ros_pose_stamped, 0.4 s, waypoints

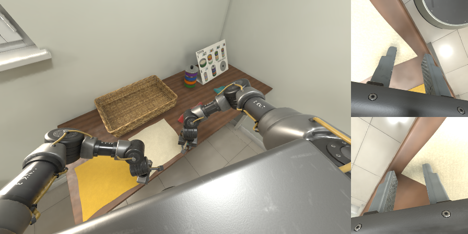R 395 -192 20, 1 1 -100, 46 89 2, 38. L 307 79 18, 1 -1 -100, -89 45 -2, 38. Base. Camera 120 -24 786, 56 -19 -81, -32 -95 0
right_pose: {position: {x: 0.3949, y: -0.1921, z: 0.0197}, orientation: {x: 0.235, y: 0.972, z: 0.008, w: 0.001}}
right_gripper: {position: 0.0378}
left_pose: {position: {x: 0.3071, y: 0.0791, z: 0.0182}, orientation: {x: -0.524, y: 0.852, z: -0.006, w: 0.005}}
left_gripper: {position: 0.0377}
base: {forward: 0.0000, left: 0.0000, turn_left: 0.000}

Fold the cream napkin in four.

right_pose: {position: {x: 0.3951, y: -0.1917, z: 0.0129}, orientation: {x: 0.235, y: 0.972, z: 0.008, w: 0.002}}
left_pose: {position: {x: 0.3077, y: 0.0795, z: 0.0133}, orientation: {x: -0.521, y: 0.854, z: -0.007, w: 0.005}}
